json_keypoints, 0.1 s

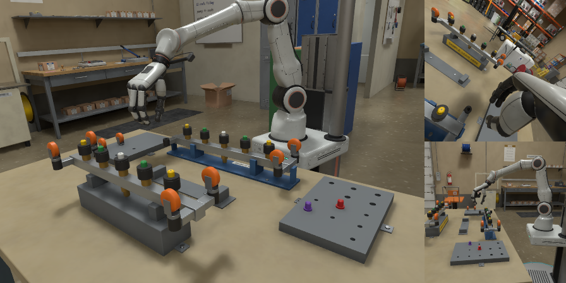R 646 -133 139, 5 2 -100, 97 24 5, 32, tips 21 39 176, 33 93 178, 9 93 178, -14 57 94, -30 55 84. Base. Camera 1085 815 402, -56 -76 -33, -79 61 -5
{"arm": {"points": [640.0, -134.9, 258.6, 620.5, -138.8, 137.4, 671.3, -126.3, 140.2], "thumb": [21.2, 39.5, 176.3], "index": [33.4, 92.9, 177.5], "middle": [8.9, 93.4, 178.1], "ring": [-14.1, 57.0, 93.5], "little": [-30.0, 55.4, 84.4]}, "base": [0.0, 0.0, 0.000]}

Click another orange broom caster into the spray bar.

{"arm": {"points": [662.1, -181.3, 251.7, 643.6, -185.3, 130.3, 694.5, -173.2, 133.5], "thumb": [21.0, 39.6, 176.3], "index": [33.4, 93.0, 177.5], "middle": [8.9, 93.0, 177.4], "ring": [-14.2, 57.1, 93.3], "little": [-29.6, 55.4, 84.4]}, "base": [0.1, 0.1, 0.000]}
